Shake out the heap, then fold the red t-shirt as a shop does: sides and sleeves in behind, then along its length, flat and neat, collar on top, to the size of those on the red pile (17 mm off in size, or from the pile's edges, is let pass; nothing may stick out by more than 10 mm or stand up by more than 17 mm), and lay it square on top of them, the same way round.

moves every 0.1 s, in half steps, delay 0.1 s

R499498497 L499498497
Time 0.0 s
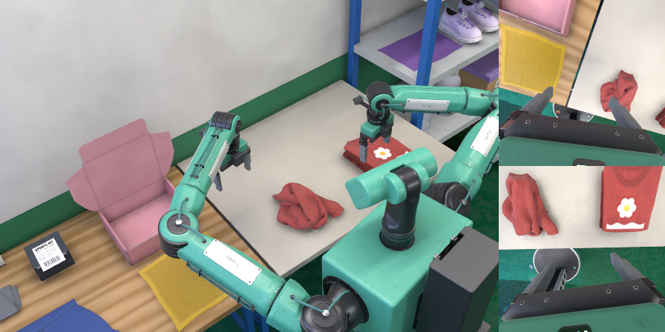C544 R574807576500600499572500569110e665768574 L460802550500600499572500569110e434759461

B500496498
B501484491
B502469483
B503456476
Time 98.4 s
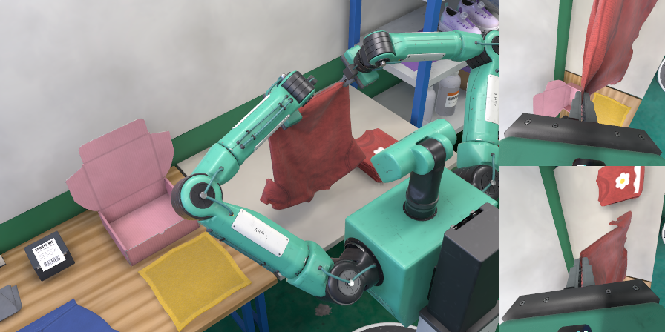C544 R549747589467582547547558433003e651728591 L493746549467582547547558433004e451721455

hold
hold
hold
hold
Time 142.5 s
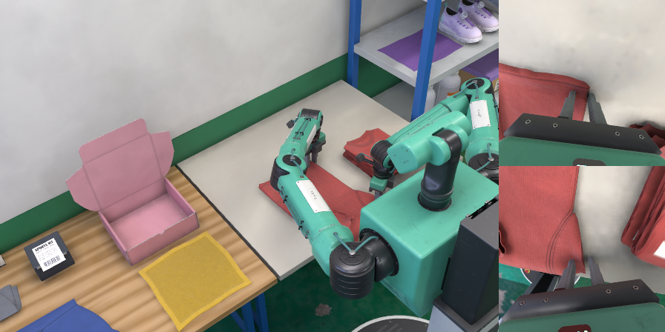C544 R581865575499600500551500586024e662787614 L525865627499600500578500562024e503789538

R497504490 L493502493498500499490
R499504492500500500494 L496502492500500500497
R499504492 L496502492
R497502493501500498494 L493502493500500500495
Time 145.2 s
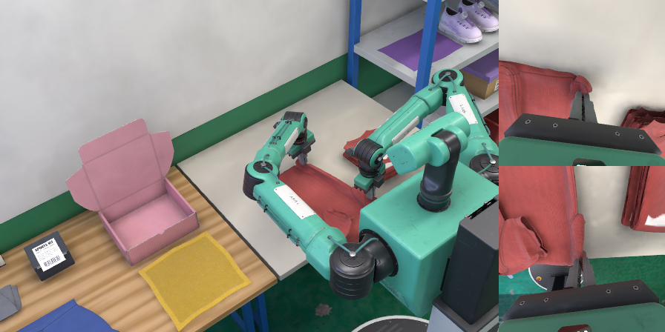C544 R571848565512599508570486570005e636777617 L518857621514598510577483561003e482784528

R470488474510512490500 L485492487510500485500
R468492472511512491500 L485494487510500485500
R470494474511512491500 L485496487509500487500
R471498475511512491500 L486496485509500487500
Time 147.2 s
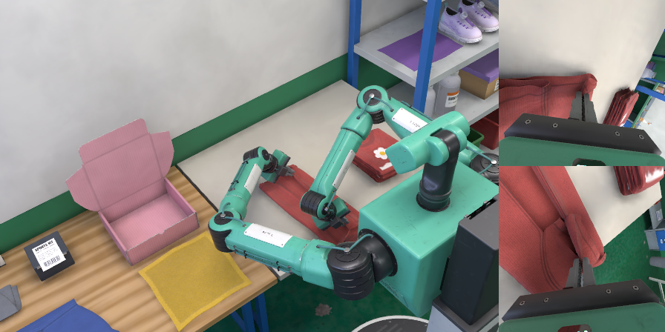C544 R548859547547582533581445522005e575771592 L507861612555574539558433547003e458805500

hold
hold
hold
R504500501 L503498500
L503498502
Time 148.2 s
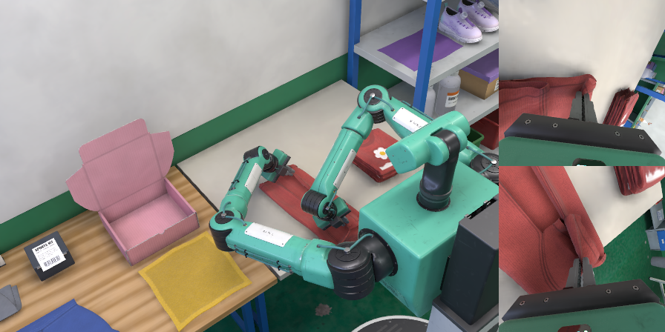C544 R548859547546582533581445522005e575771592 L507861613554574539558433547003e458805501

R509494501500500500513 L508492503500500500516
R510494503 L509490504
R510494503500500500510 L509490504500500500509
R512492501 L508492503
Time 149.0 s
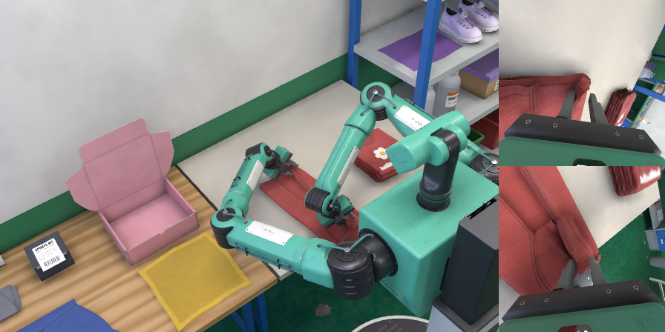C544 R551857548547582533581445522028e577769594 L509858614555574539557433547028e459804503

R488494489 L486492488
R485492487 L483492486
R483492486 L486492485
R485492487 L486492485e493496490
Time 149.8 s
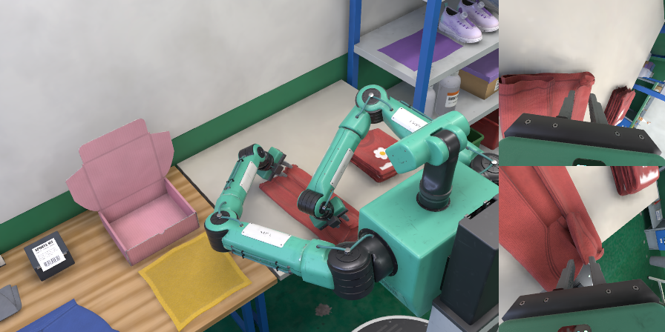C544 R545851543547582533581445522028e573765589 L503853610555574539557433547028e454800497

R496444492499500502503e503436482 L491442489499500502503
R508462503493494507500 L485458480492502511500
R523482516485490514500 L478478469485502521500
R532492525482488519500 L474486467482502526500
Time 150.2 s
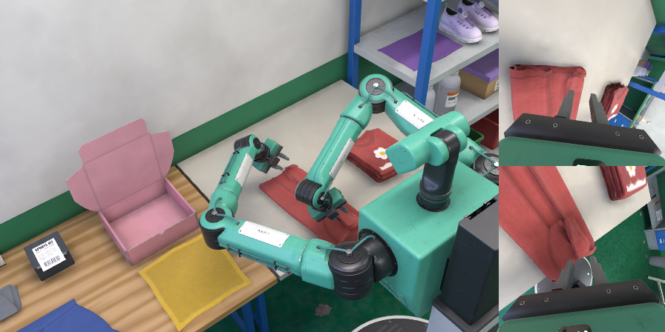C544 R544842543543585531582449526031e579756591 L499843606551579536561438549031e452791495

R530494524481488521503 L474488467483502527503
R528492520482488519500 L473486466483502527500
R528492520482488519500 L472486463480502528500
R529492521482488519500 L472484463480502528500
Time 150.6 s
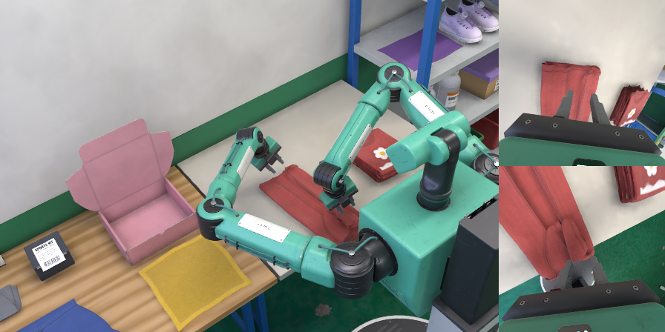C544 R550840548527594522585466540034e596756602 L493840599534591524572459555034e452781495

R531492522482488519504 L474484464482504526504e507456507
R529490521482486519500 L471486465482504526500e508456506
R529490518481486521500 L472484463480502528500
R529490518481488521500e604518530 L472484463480502528500
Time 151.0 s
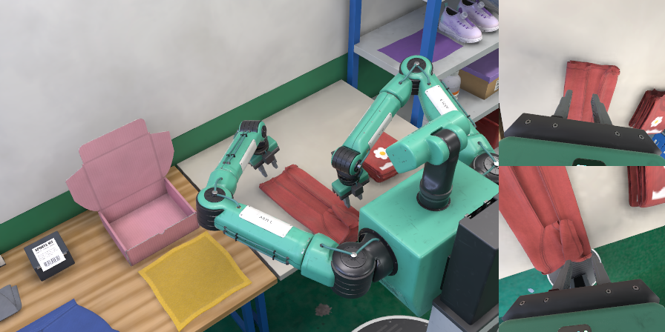C544 R556839552513598511585483550038e611758609 L487838592518598512579479557038e452774496

R529490518483490517500 L473484466484502526500
R516494512490492510500 L482488477490500517500
R506498502498498503503 L494496491495500507503
hold
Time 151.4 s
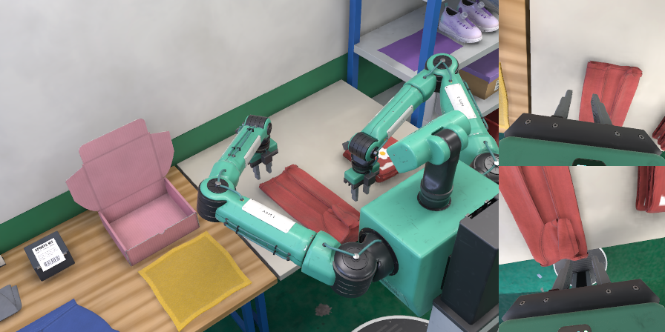C544 R561837556500600500582500558038e630761614 L482835586500600501581500558038e454767497

hold
R501498498500500500500
R501498498
hold
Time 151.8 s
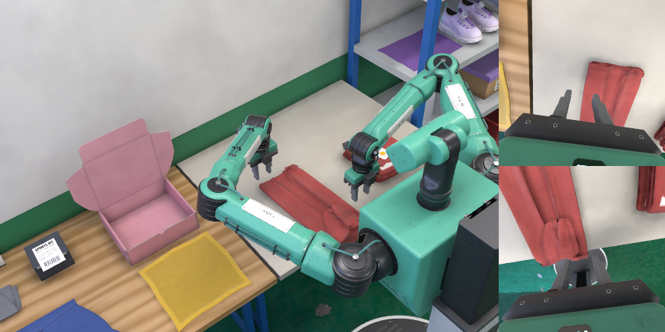C544 R561837556500600500582500558041e630761614 L481835586500600500582500558041e454767497

hold
hold
hold
R485502518497514500500 L502502504501514498500
R468506539496528499500 L501506508504530498500
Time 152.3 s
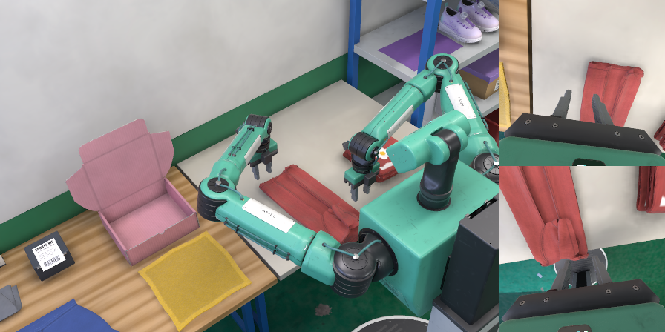C544 R560837557500600499584501555041e630762614 L481835586500600500584500555041e454768497

R461508548496534499500 L500510510506536499500
R461508548496536499500 L500510510506534499500
R460506546496536502500 L500510510504534498500
R460506546496534502500e494508501 L502508511504534498500
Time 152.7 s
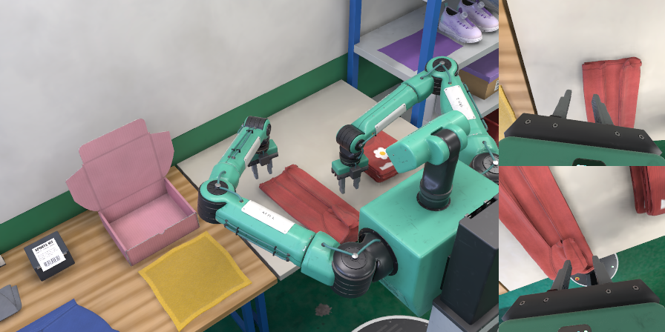C544 R552839567500600496594501533041e630764615 L481838588502600503594497534041e454770497

R463506545496534499500e490506500 L502508511506534499500
R462506547496534499500e486510500 L501508508506534499500
R460508546496534502500 L500508510506534499500
R460508546496534502500 L502508511506534499500e504510508
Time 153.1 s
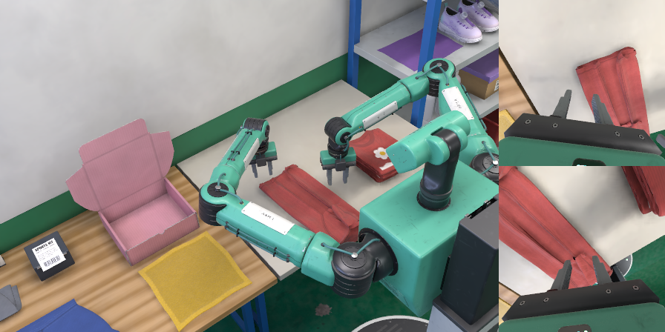C544 R543841578499600492600502508041e629766615 L481840591504600506600495508041e454773498

R462506547497534500500 L503508510506534499500e504508508
R462506547497534500500 L501508508504534498500
R460506546494534501500 L500510510504534498500
R460506546494534501500 L500510510506534499503
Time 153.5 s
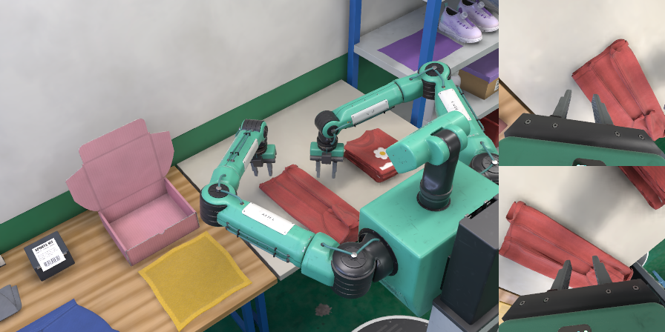C544 R535843588496599490598502482041e626768615 L481842594508599508598494482041e454775499

R460506546496534502500 L503508510506534499500
R460506546497534500500 L503506510506532499500
R461506548497534500500e469510495 L503508510504534498500
R460506546496534502503e467506494 L500510510504534498500
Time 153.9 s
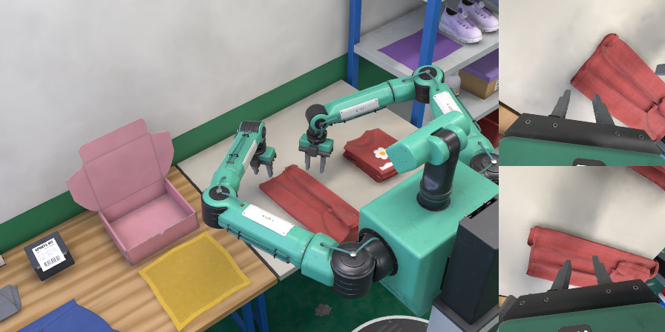C544 R524845600493599487589500455041e619772614 L482845597512599509589494454044e455780501

R462506547496534502500e467510494 L501508508506534499500
R462506547496534499500e466518493 L503508510506534499500
R460506546496534499500e464520492 L503508510506534499500
R460508546496534502500e464520492 L501510508504534501500
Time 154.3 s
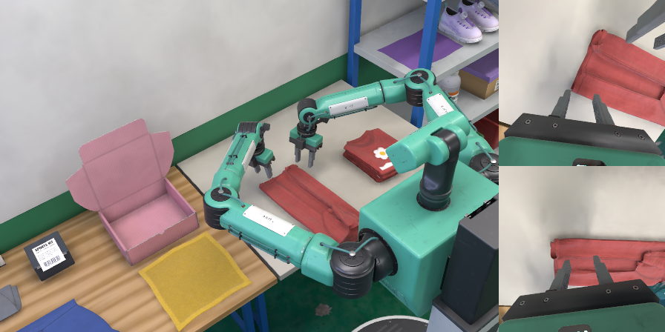C544 R517847609490599486576498436044e615773613 L482847599515598509576495435044e456782502

R461506548496536502500 L501508508504534501500
R464506543497532500500 L501508508504532498500
R477502525499518502500 L502504504504518498500
R493498507500506500500
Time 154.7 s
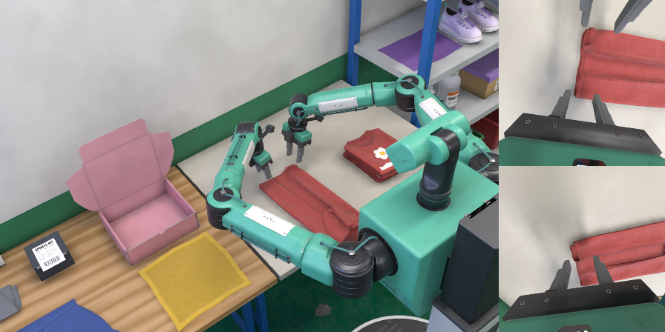C544 R509849619487598486559496419044e607777611 L482849601518598508558496419044e457785504

hold
L501496498499500502500
hold
L501498498500500500500
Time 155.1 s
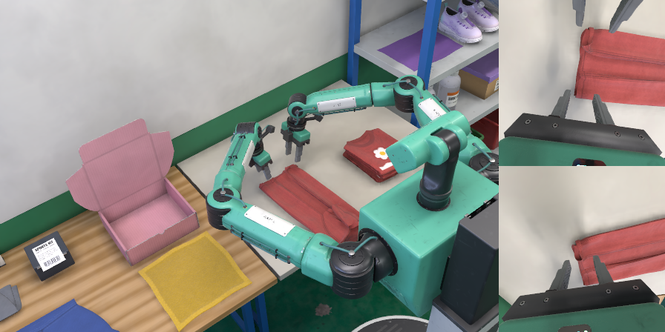C544 R508849619487598486558496419044e606777611 L482849601517598508558497418044e457785504

R501502498 L501502498
R497518498 L500518503e507508507
R490536500 L501534506500500500503e513516516
R489548502 L501542508e515524520
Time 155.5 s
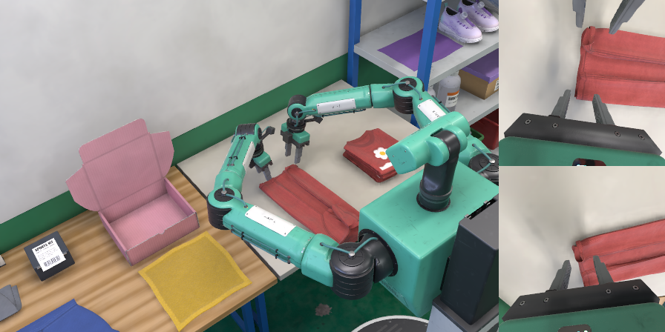C544 R508852619487598486558496419044e606778611 L482852601518598508558497418045e458785504

R490546500 L501542508
R496540499 L502538504
R497524500 L500526500
R502524497 L501526496
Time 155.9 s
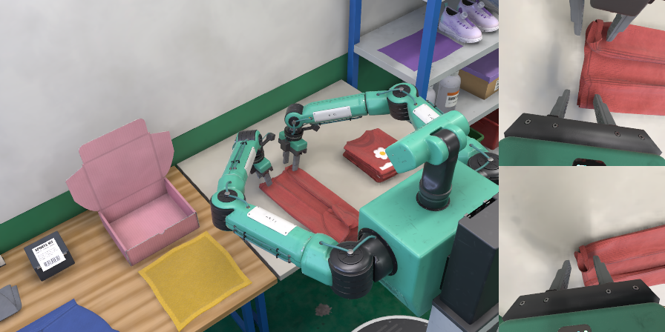C544 R505861620487598486558496419044e602784609 L482860603518598508558496418047e460790507

R502524497 L501524498
R501514498 L501514498
hold
R501500498
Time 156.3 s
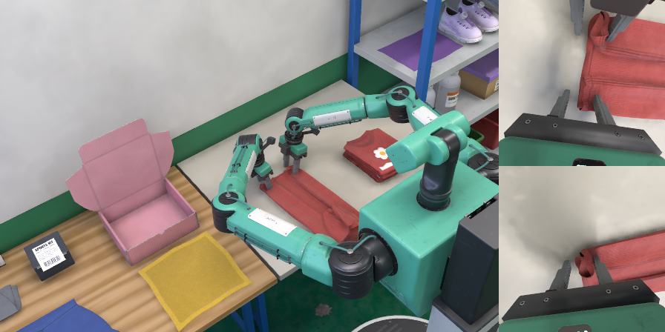C544 R506865620487598486558496419044e601786609 L482864603518598508558496418047e460793507

hold
R501500498500500500496 L501502498500500500494
R502500497 L502502497
R505500496500500503494 L503502495500500500494
R505500496 L505502493
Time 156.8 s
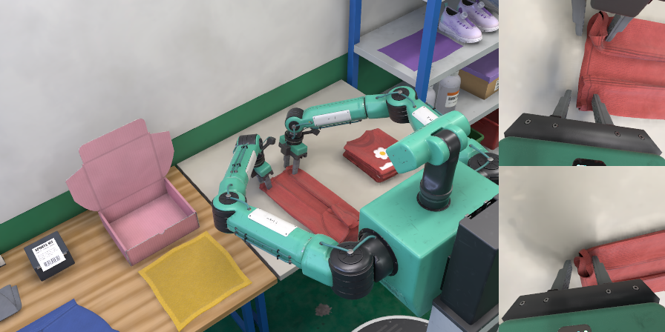C544 R506865620487598486558496419040e601786609 L482864603518598508558496418041e460793507

R503500495500500500490 L505502493502500501494
R505500493 L505502493
R505500493500500500497 L503502492500500500490
R505500493 L506502492500500500490
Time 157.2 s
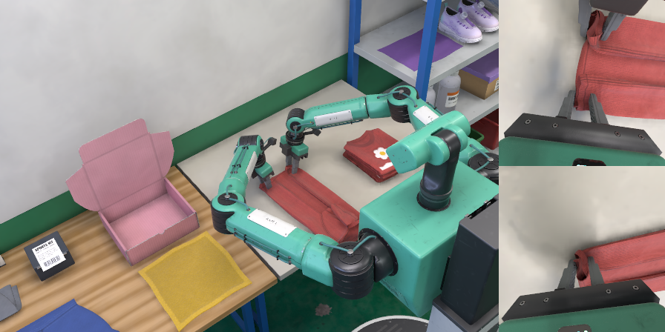C544 R506865619487598486558496419024e602786610 L483864602518598509558497418029e459793506

R505500493502500501494 L505502493500500500497
R505500493 L505502493
R505500493500500500494 L505502493500500500493
R505500493 L506502492
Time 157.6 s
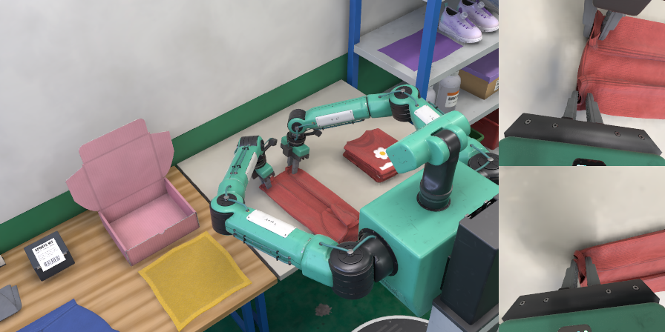C544 R507865618486598486558497419015e604786610 L483864601518598509558497418016e459793505

R506500495500500500497 L505504493499500502497
R506500495 L505504493
R506500495 L506502492
R505500493 L504502491
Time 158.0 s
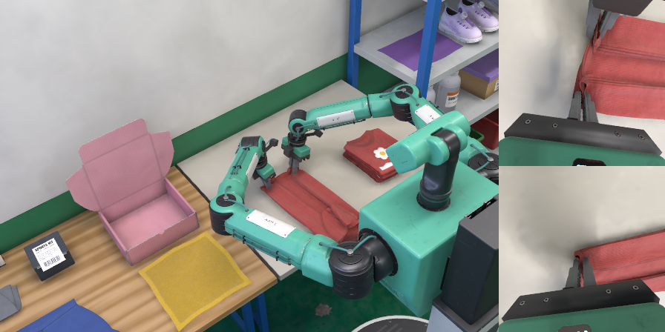C544 R508865617486598486558497419006e605786610 L484864600517598508558497418005e458792505

R505500493 L504502491
hold
hold
hold
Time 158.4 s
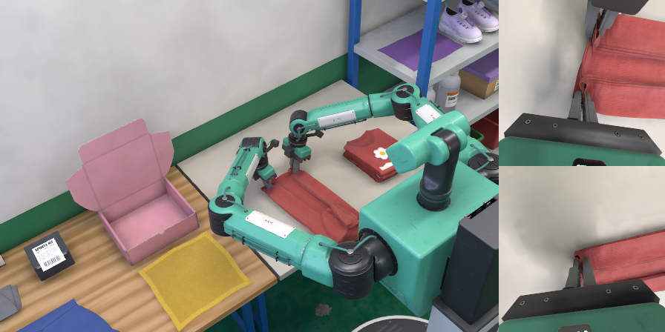C544 R508865616486598486558497419006e605785611 L485864599517598508558497418005e458792504

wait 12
R501496498 L501498498
R500490500 L500492500
R499486502500500500490 L499488502
R499486502 L498486503
R498488503500502500500 L497488505500502500500e507494507
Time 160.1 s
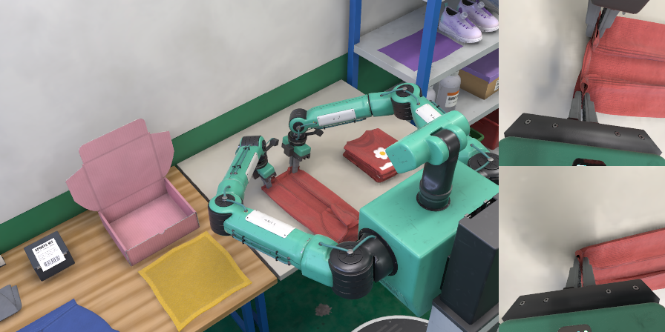C544 R508863617486598486558496419005e605784611 L484862600517598508558496418004e458792504

R497492508500504500500 L496492509e511496515
R497494508500504500500 L495494511500504500500
R497494508500504500500 L496494509
R497492508 L497492510502504501500
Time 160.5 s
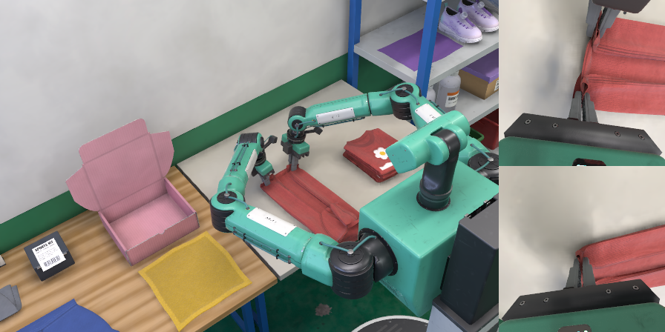C544 R507862618486598486556496417005e604784610 L483861602518598507556496417004e459791506

R497492508500504500500 L495492511502504501500
R497494508 L495494511
R498494506500504500500 L496494509500502500500
R500496503
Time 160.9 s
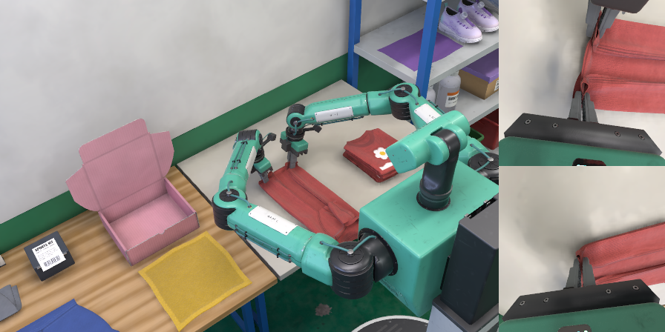C544 R506861620486598486554496416005e603784610 L482860604518598508554497416004e461791508

hold
hold
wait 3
L500498497
hold
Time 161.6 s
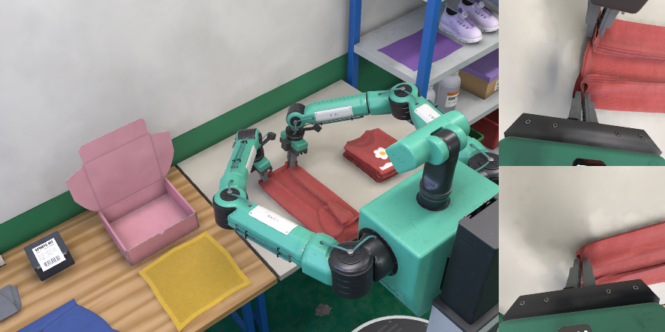C544 R506860621486598486553496415005e603784610 L482860605518598507554497416004e461791509

hold
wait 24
R507476490500498500500 L507476490
R512454484 L512454484
R515442479502498501500 L515442479500498500500
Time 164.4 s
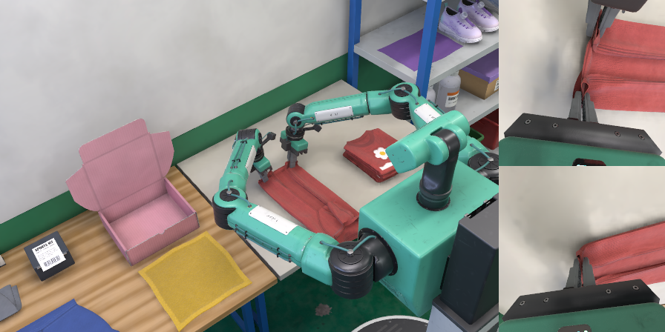C544 R506859620486598486554496416005e604783610 L482859604518598507554496416004e461790508

R515446479e512466504 L516448477e488472489
R515450479500498500500 L516454477502498501500e486472485
R519456477502498501500 L518458474e489474485
R520462475502498501500 L520460472502498501500
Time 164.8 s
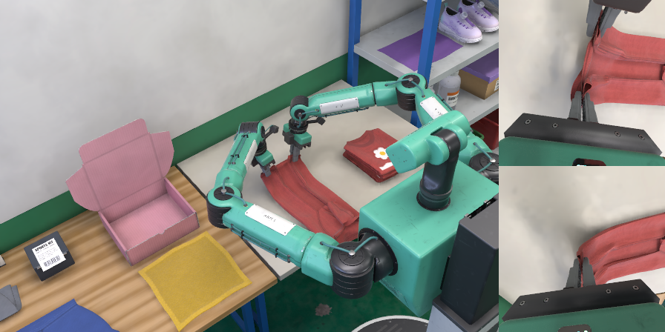C544 R510846615485598487555497417005e610774612 L485846599517598509555498417004e456782503

R520460475502498501500 L521458473502498501500
R520458475502498501500 L520460475503498500500
R520462475504498501500 L521462473504500501500
R520468475503498502500 L521468473503500502500
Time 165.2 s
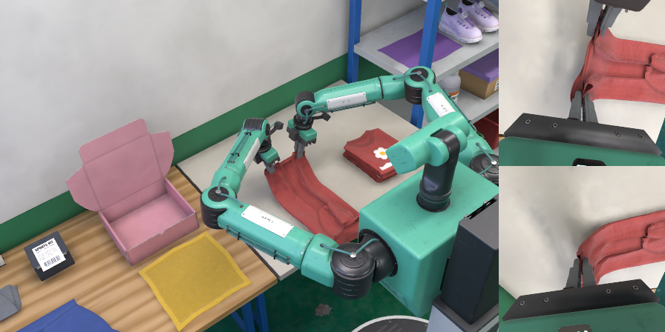C544 R514838610484598489556499417005e616768613 L490838594516598511556500417004e453777497

R518472474503498502500 L521472473503498502500
R520476475505500503500 L520474475505498503500
R520476475505498503500 L518476474505498503500
R520476475505498503500 L521476473505498503500
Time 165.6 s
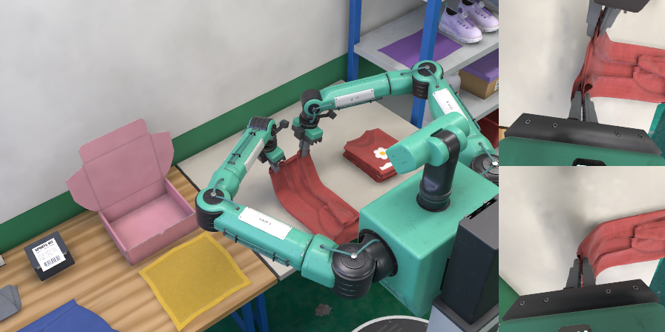C544 R517833606483598492557503418005e620765613 L493833589514598514557503418004e452775494

R518476478505498503500e514480500 L519478477
R510484485 L512486484502500501500
hold
L501500498
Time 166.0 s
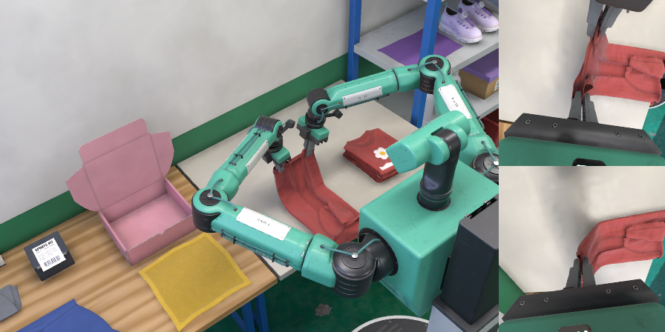C544 R521828601480598495558507419005e623761613 L497828584512598517558507419004e450772491

hold
hold
hold
R502496497
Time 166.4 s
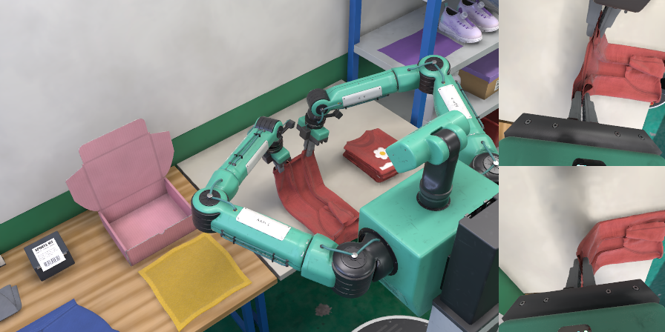C544 R521829601481598494558507419005e623761613 L497829584512598517558507419004e450772491

R502496497 L502498497
hold
hold
hold
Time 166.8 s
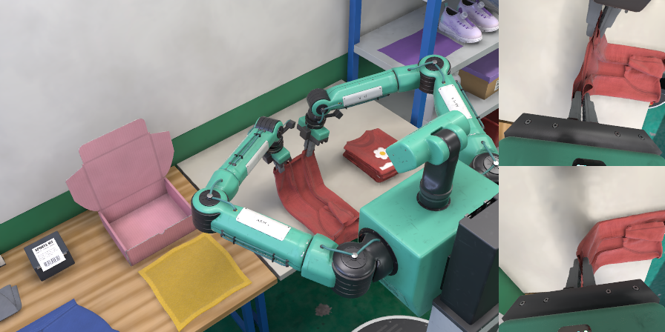C544 R521829601481598494558507419005e623761613 L497829584512598517558507418004e450772491

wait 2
B499500500
B491500500
B477499500
L505494493502500501500 B461498500
B450498500
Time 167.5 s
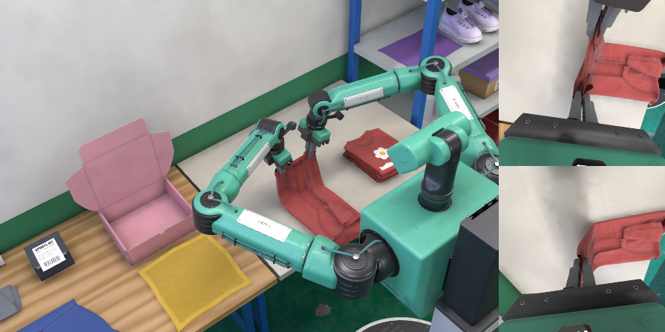C544 R523830598481598494558506419005e626761610 L499830582513598516558506418004e452772487

B444498500
B443498500
B447498500
B455499500
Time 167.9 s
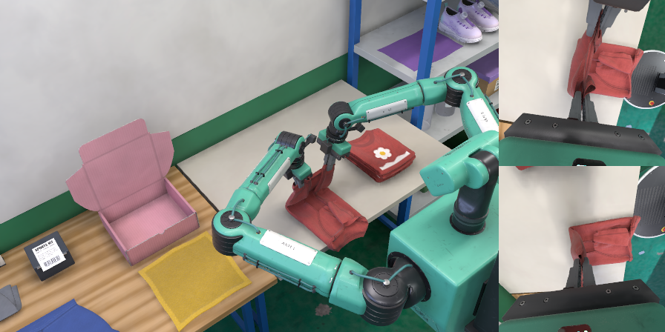C544 R538828579480598494558507419005e640761591 L514828562512598517558507419004e467772469

B467499500
B482499500
hold
hold
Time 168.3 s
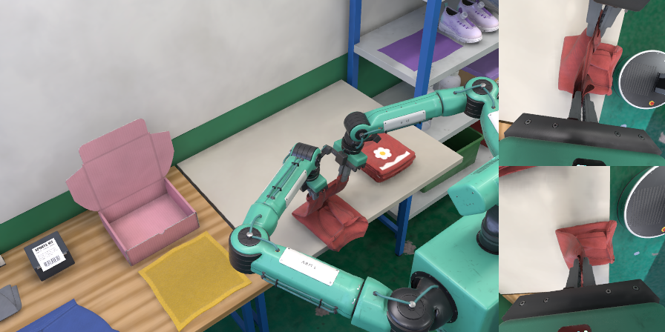C544 R547828567480598495558507419005e649761579 L523828550512598517558507419004e476772457

hold
hold
hold
hold
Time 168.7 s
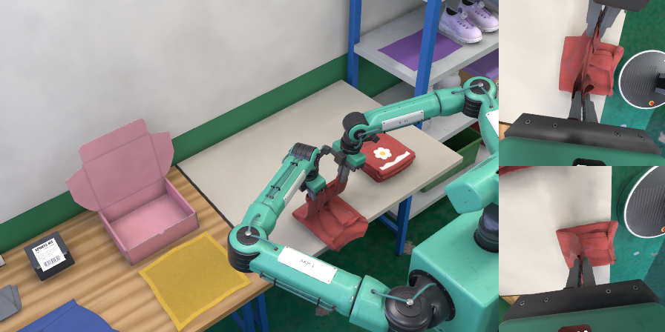C544 R546829568481598494558506419005e649761579 L523829551512598517558507419004e476772457

hold
hold
hold
hold
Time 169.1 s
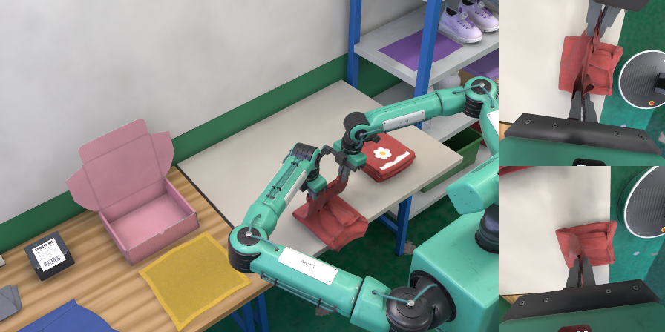C544 R547829567481598494558507419005e649761579 L523829550512598517558507419004e476772457

hold
hold
R505508493505500503500 L505508493505500503500
R508518489510500507500 L511516488510498507500
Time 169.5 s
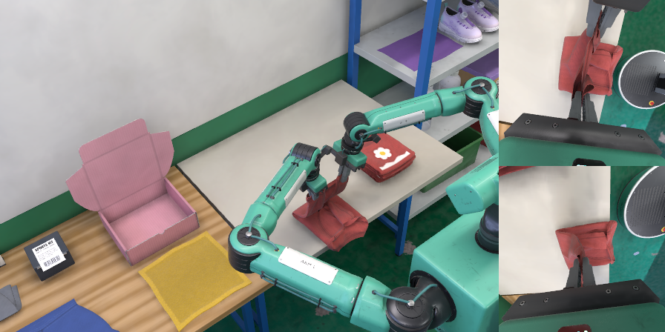C544 R547829567481598494558507419005e649761579 L523829550512598517558507419004e476772457

R512520486511498508500 L513520485511498508500
R512518486510498507500 L512520486510498507500
R509520487510498507500 L512520486510500507500
R509522487511500508500 L512520486510500507500
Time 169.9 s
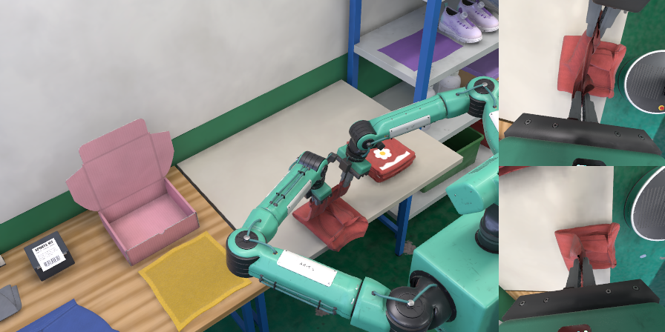C544 R549833565476597501558516420005e652761580 L525833548507597524558516420004e474773454

R511522488510500510500 L510520485511498508500
R511518488510498510500 L512518486510498510500
R512520486511498508500 L512518486509498509500
R510520485511498508500 L512520486510498507500
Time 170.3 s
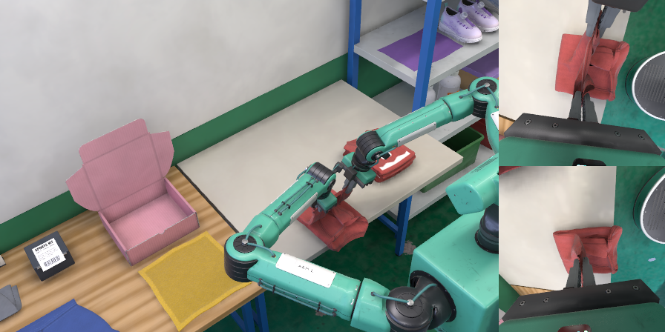C544 R551838562469594510557527423005e655763580 L528838545500595532557527422004e473775452

R509520487513500509500 L512520484513498509500
R512520486515500510500 L512520484515498510500
R513520485516498512500 L513520482515498513500e498508499
R512520484516498512500 L513522482515498513500e502508504
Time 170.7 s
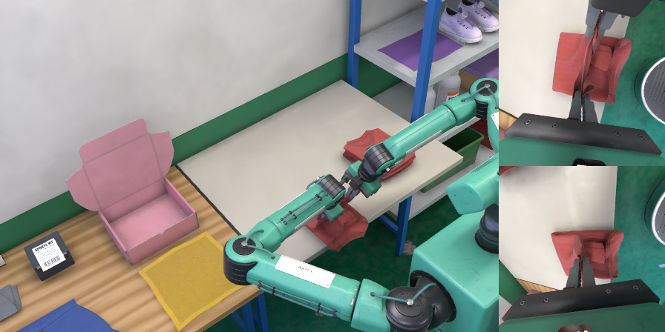C544 R553843560463591517556537426005e656764581 L530842542494591540556536426004e472776451

R512520484516498512500 L514520483515500513500
R510520485515498513500e500518503 L514520483516500512500
R510520485515498513500 L513520482516498512500
R512520484516498512500 L513520482515498510500
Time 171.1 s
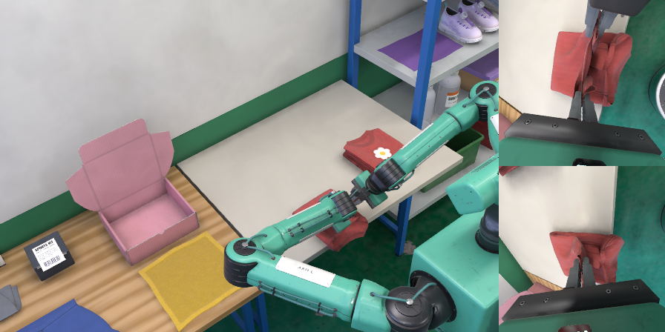C544 R555847557455585527553550432005e657767582 L532847539485585551553550431004e472779451

R514520483515500510500 L513518485514498512500
R513518485514500512500 L514520483514498512500
R513520485514498512500 L514520483514500512500
R512520484515498510500 L514520483513500509500
